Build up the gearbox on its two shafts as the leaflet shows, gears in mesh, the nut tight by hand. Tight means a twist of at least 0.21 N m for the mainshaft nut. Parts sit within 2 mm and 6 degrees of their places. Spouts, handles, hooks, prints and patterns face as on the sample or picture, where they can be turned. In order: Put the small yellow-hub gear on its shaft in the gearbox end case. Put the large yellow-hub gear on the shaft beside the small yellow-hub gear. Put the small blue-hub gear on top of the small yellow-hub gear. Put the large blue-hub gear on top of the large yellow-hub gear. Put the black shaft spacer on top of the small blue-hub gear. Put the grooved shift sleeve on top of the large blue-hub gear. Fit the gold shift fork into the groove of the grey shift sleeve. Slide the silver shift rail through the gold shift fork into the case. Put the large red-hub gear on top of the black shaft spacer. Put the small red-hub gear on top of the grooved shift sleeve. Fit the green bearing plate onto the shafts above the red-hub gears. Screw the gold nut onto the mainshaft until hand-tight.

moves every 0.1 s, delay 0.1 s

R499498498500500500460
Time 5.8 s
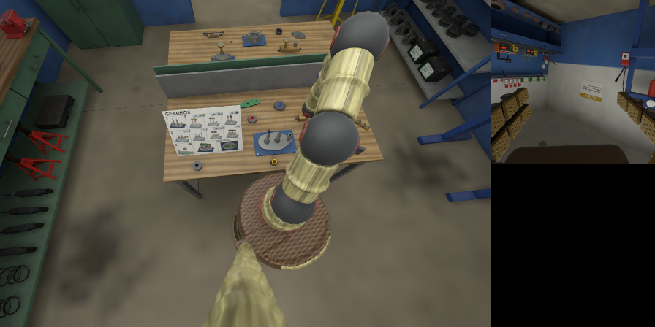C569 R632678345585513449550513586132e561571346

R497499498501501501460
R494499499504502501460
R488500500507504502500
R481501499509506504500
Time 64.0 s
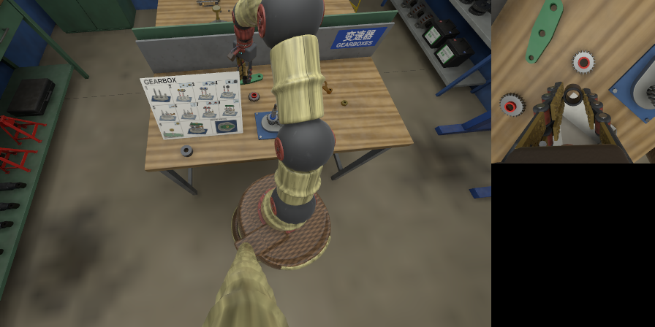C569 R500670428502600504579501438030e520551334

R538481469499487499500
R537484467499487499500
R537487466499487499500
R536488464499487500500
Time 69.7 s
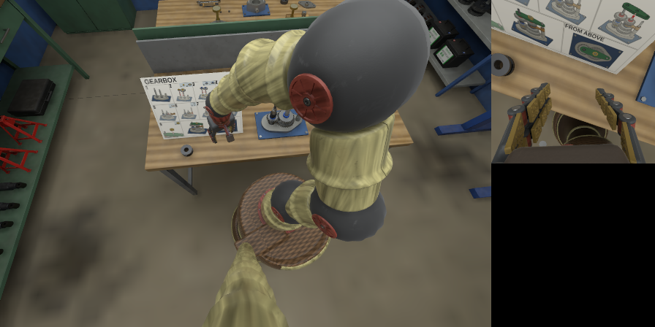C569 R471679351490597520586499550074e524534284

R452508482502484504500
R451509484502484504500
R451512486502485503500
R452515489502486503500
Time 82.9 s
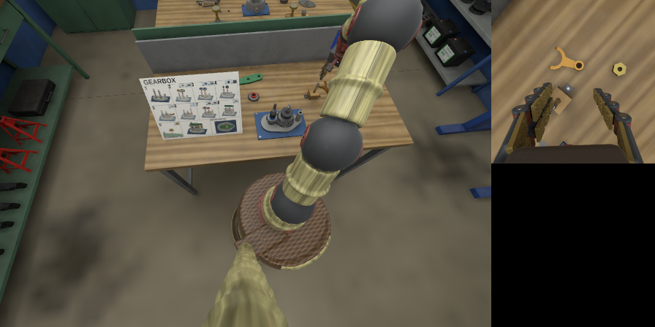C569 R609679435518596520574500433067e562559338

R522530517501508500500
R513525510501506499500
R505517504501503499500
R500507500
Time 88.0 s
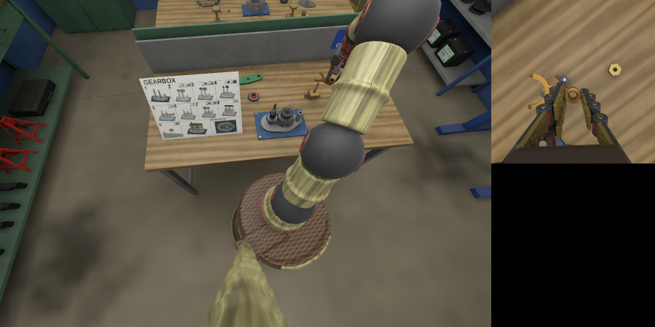C569 R605672426513596523587500451024e560551329

R474492470499481501500
R474495469499481501500
R474498469500481500500
R472499468500481500500
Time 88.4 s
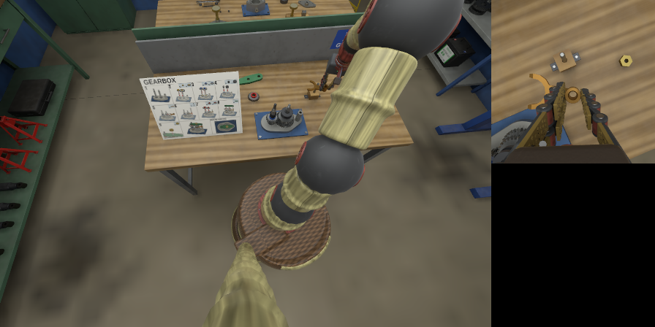C569 R594670413507596526598499478024e555544317

R470502465499481501500
R470504465499481501500
R471508465499482500500
R474511468500485500500
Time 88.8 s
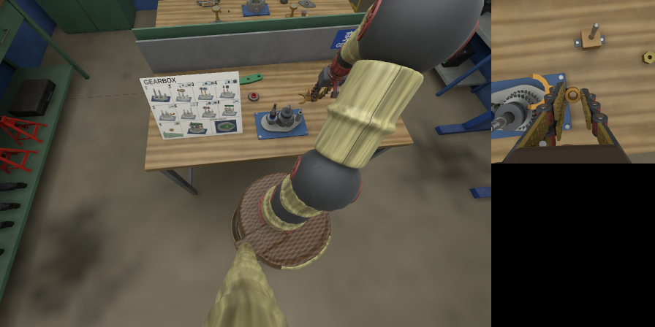C569 R582672399499596527600499506024e551539307

R481513477500489501500
R489512487499493501500
R496507495
R499501498500499500500
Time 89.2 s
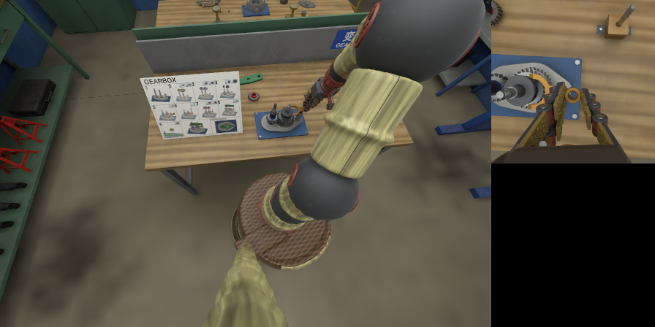C569 R575677391495597526598499521024e549539303

hold
hold
hold
hold
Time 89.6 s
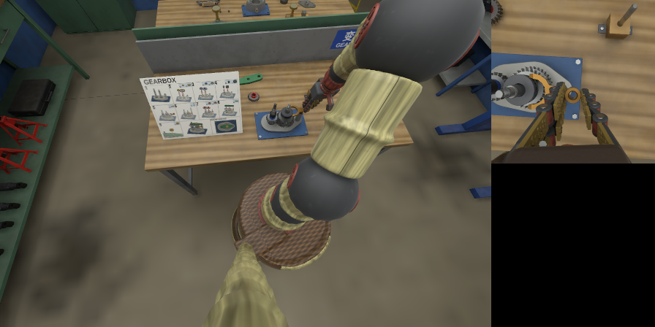C569 R575678391495597526598499521024e548539303

R500503499
R499507499
R497508498
R494505498
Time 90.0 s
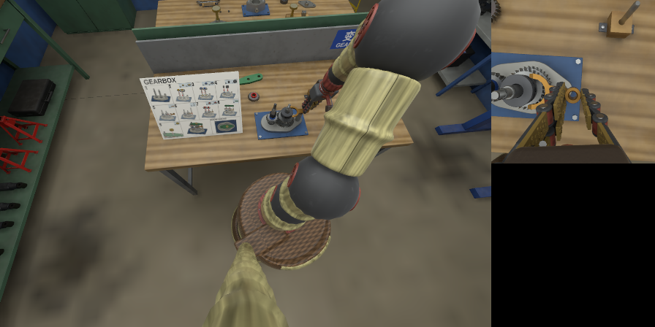C569 R575680391495597526598499521024e549540304

R492501497
R491498497500500501500
R494498498
hold
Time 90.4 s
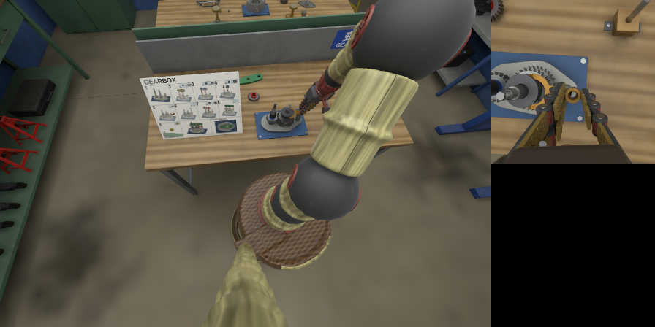C569 R572682390495597526598500521024e548540304

hold
hold
R496498498
R493498498
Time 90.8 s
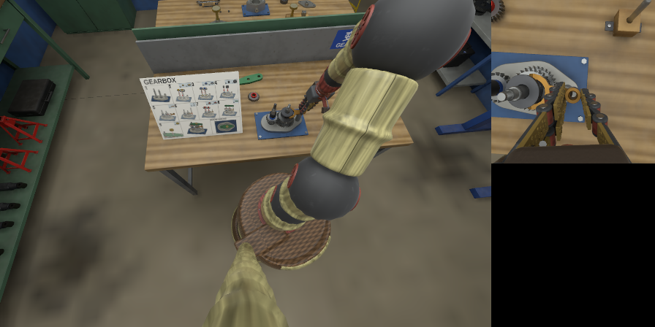C569 R572682390495597525598500521024e548540304

R491498498
R492498498
R495498498
hold
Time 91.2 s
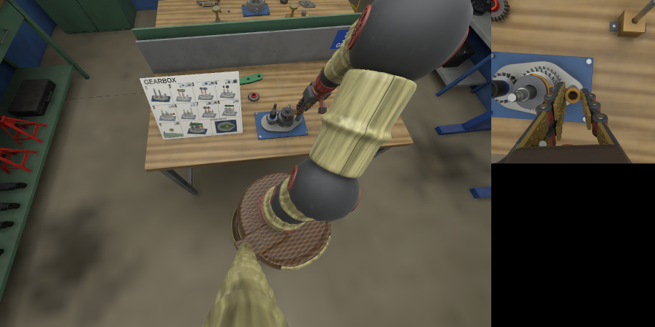C569 R569682390495597525598500521024e547540304

hold
hold
R500499499500500500514
Re501495506
hold
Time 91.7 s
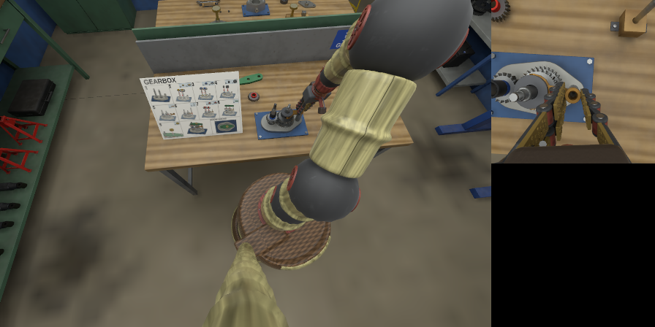C569 R568682390495597525598500521024e547540304

hold
hold
hold
hold
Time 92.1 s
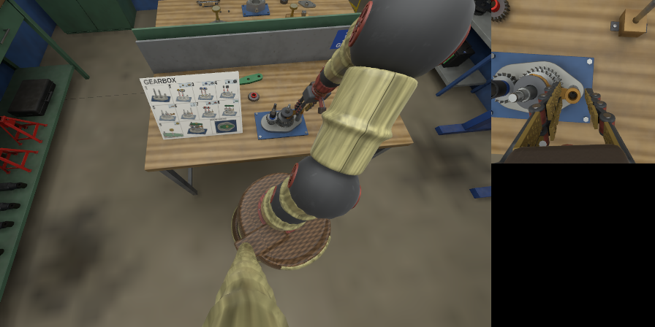C569 R568682390495597525598500521038e547539305

hold
R500491499
R500483499
R501473502499503499500
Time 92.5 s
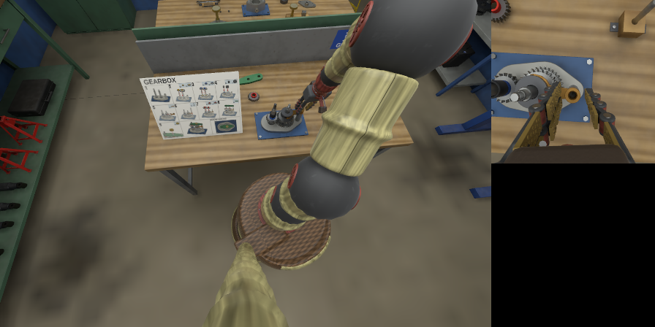C569 R568679390495597526598500521038e547539304

R504468507497506499500
R512471522496508500500
R520480534495511500500
R524492541494514500500
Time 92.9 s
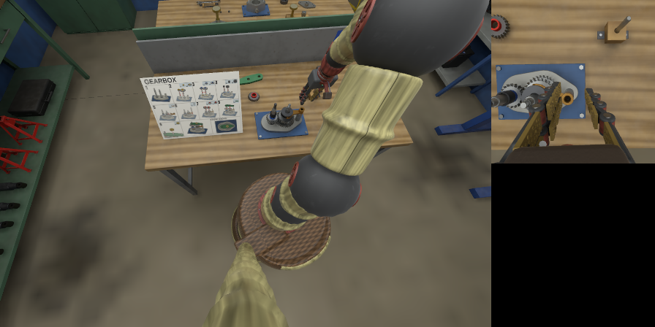C569 R572668397497598522599500512038e546536303

R524500543493515500500
R524506541493515500500
R523509540494515500500
R522512539495514500500
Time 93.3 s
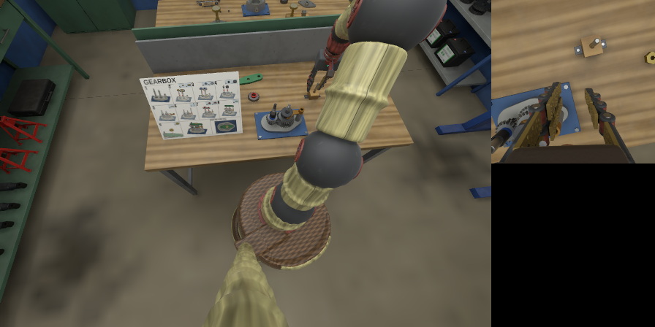C569 R582669415501599510599500490038e552543321

R522514539495513500500
R520514535496512501500
R516515529497509501500
R511512519499506500500
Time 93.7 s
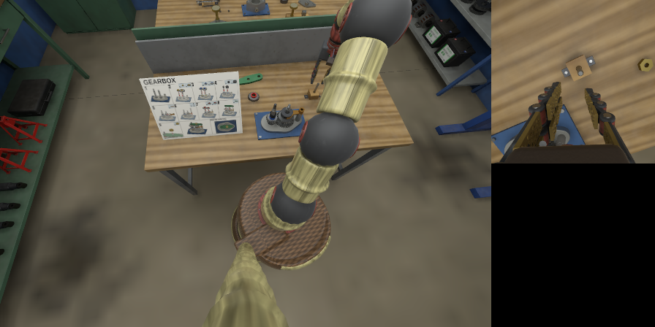C569 R591676432500600501596500471038e559558340

R506508511500504500500
R502502504
hold
hold
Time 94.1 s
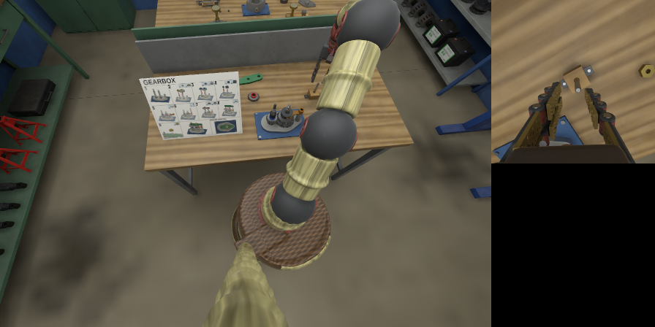C569 R594680436500600500594500466038e561565346

R500499499
R501500499
R503502498
R505505497
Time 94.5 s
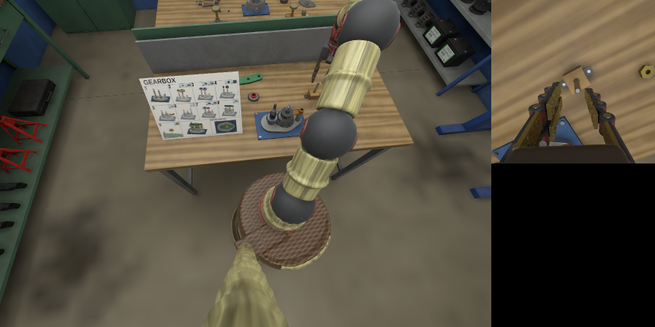C569 R594680437500600500594500466038e562565347

R505509497
R503511498
R500511498
R499510498
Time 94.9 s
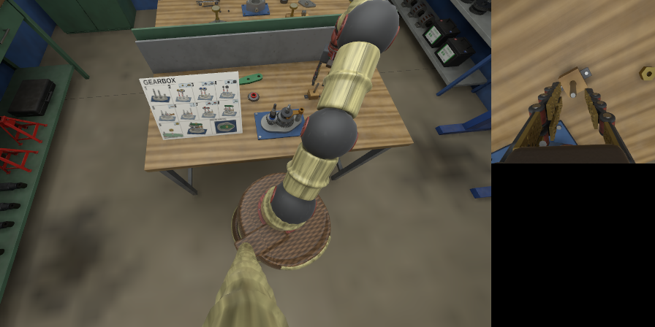C569 R596685436500600500594500466038e563567348

R499509499
R500507499
R500504499
R500500498
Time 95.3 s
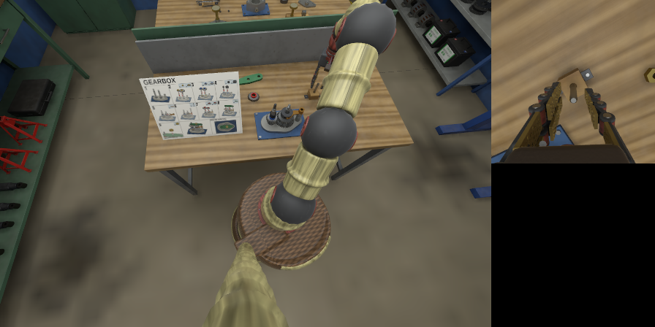C569 R596689436500600500594500466038e564569349

hold
hold
R499498499500500500461
hold
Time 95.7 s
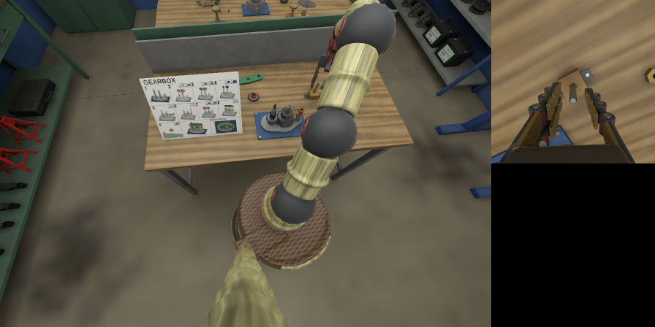C569 R596690436500600501594500466038e564569349

hold
hold
hold
hold
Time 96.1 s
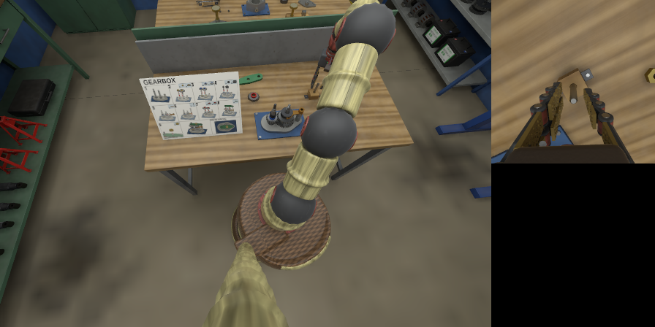C569 R596690436500600500594500466032e564569349

hold
hold
hold
hold
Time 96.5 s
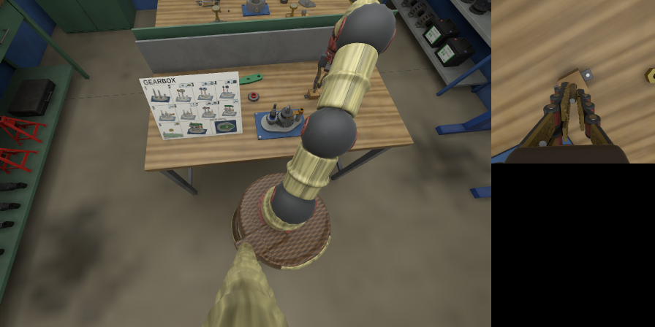C569 R596690436500600500594500466010e564569349

hold
hold
hold
hold
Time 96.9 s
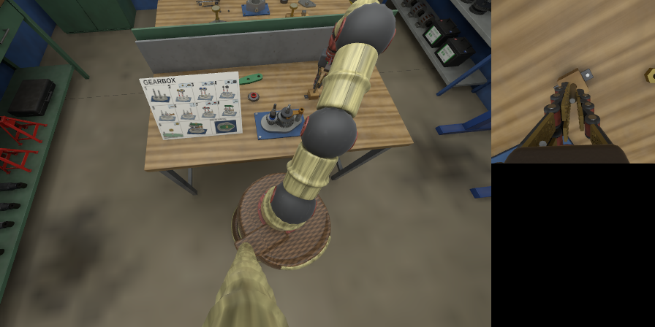C569 R596690436500600500594500466009e563569349

R500490498
R500480498
R499467498
R498458496
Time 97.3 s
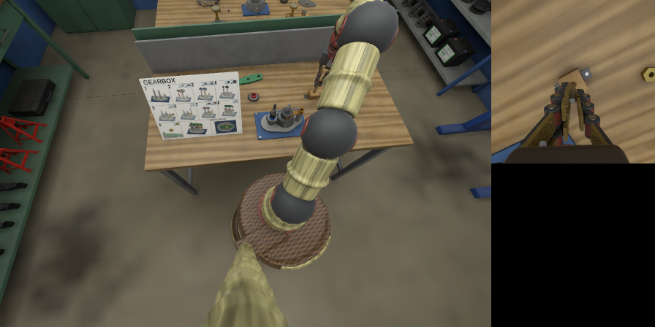C569 R596685436500600500594500466009e563567348

R493453488500499500500
R486454477500498500500
R479462466
R475470460499498500500
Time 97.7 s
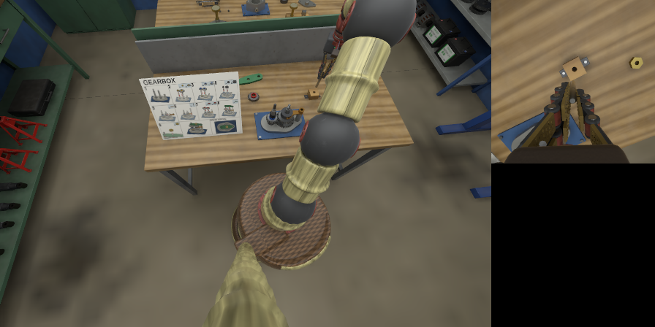C569 R592666429500600501595500468009e559556339

R473479456
R473484455499498501500
R472489453499497501500
R472491453
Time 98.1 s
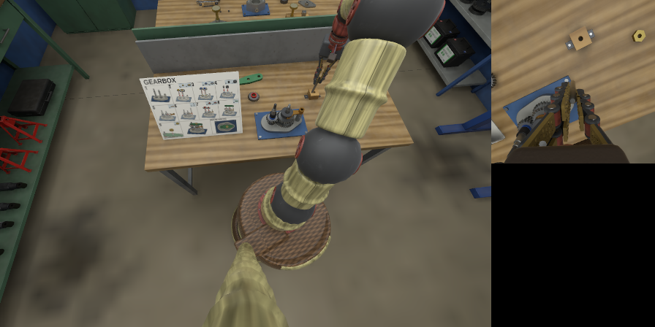C569 R581658411500600501596500471009e552543322

R473495456499498500500
R476499461
R483502471
R489504481
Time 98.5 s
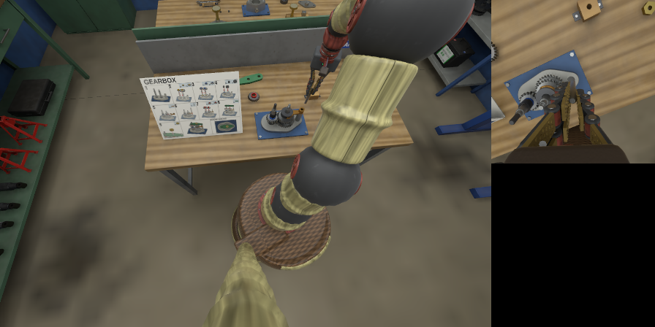C569 R570657394501600501596500473009e545536307

R495503491
hold
hold
hold
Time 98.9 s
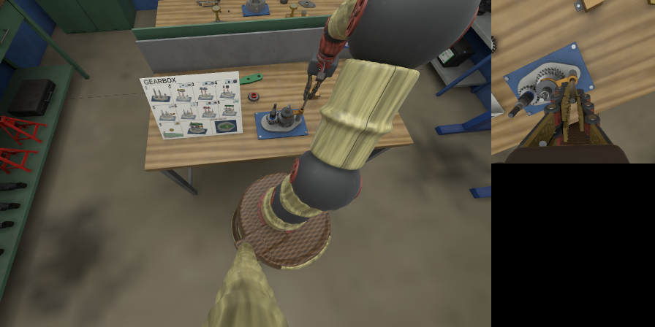C569 R568658391500600500596500473009e544535304

R500503498
R500508498501499500500
R500512498
R500512499
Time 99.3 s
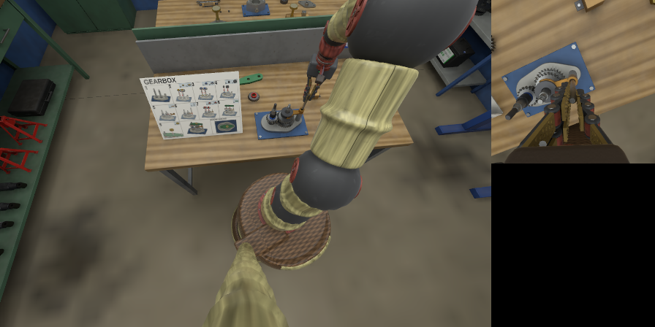C569 R568661391500600501597500474009e544535305

R499513499
R499513498
R499512498
R500512498
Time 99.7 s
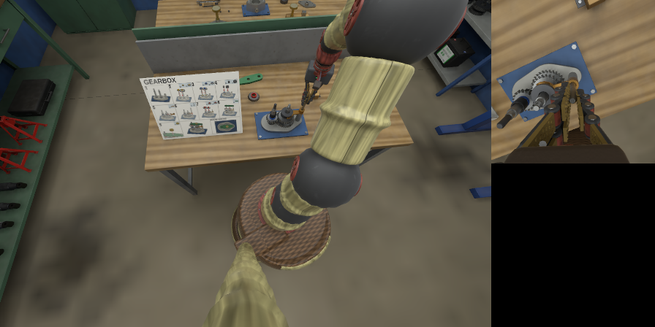C569 R568668391500600501597500474009e545537307

R500512499
R500511499
R499509499
R499507499
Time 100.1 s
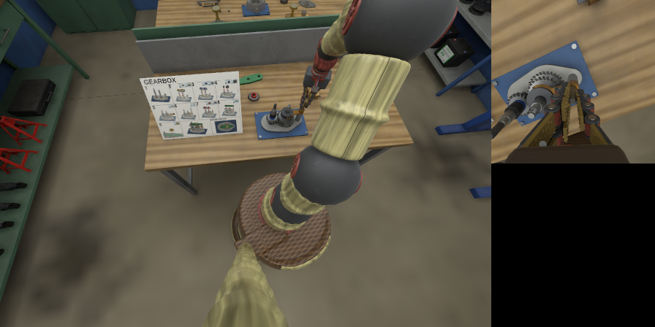C569 R568673391500600501597500474009e546539311

R500503498
R500500498
hold
hold
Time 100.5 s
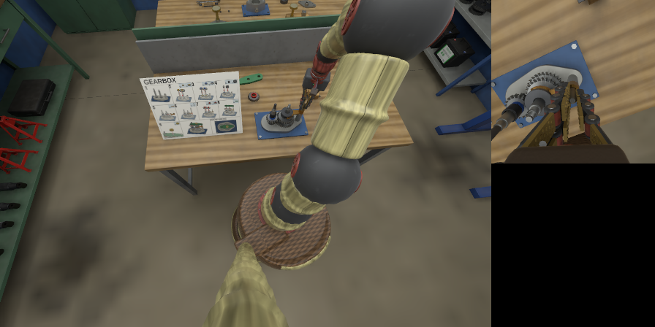C569 R568675391500600501597500474009e546539312

R499499499500500500521
hold
hold
hold
hold
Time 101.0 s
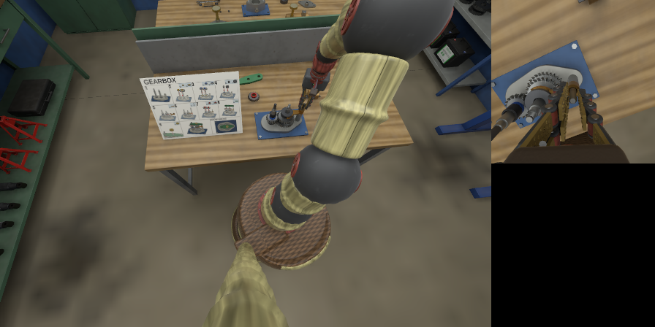C569 R568675391500600501597500474019e546539312

hold
hold
hold
hold
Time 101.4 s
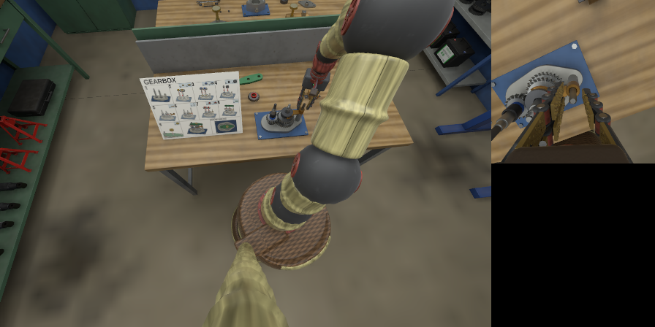C569 R568675391500600501597500474030e546539312

hold
R500490498500500500520
R500481499
R497469502501499500500
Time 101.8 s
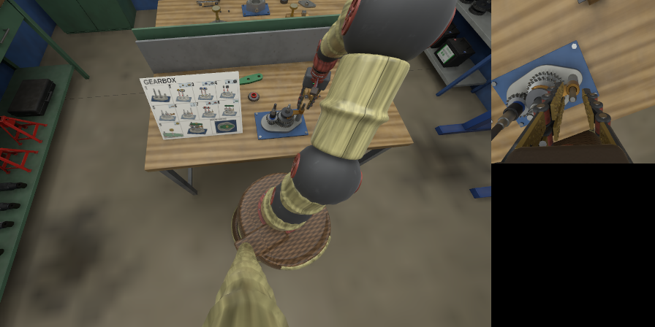C569 R568673390500600501597500474030e546539311

R493462508501497500500
R481462516501494500500
R468470523501492500500
R459479527501490499500
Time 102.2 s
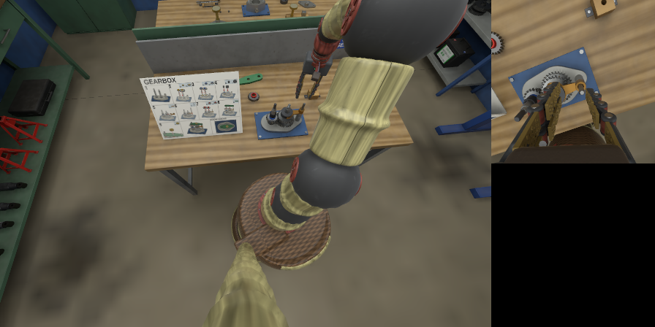C569 R562658396500600503598501480045e543536307

R456487528501490500500
R454492527502489500500
R454496526502489501500
R453499526502488501500
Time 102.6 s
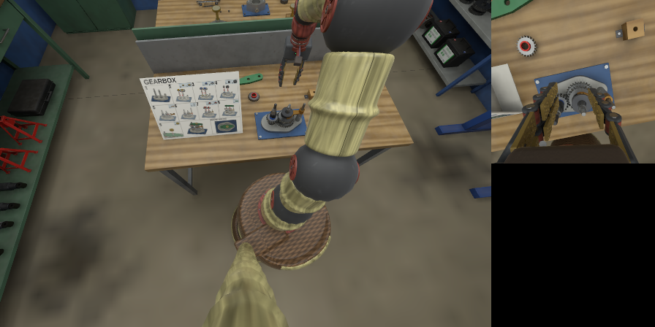C569 R543654408501600504600499496050e538536311

R453502525503487501500
R452504525503487501500
R452505524503487501500
R452507524503487501500
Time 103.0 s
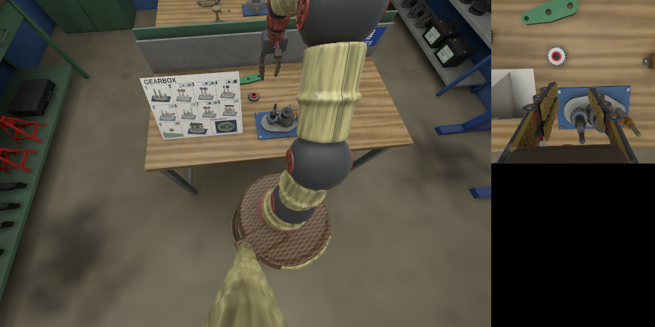C569 R523655420499600507599500515050e532540319

R453509523503487501500
R453511522503487501500
R453512522503487502500
R453514521503487502500
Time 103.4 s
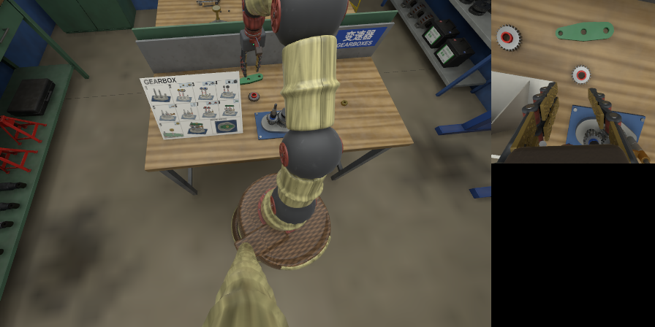C569 R502660430497600510594499534050e524546328

R453515521502487501500
R453517520502487501500
R453519518503487502500
R455522515503488502500
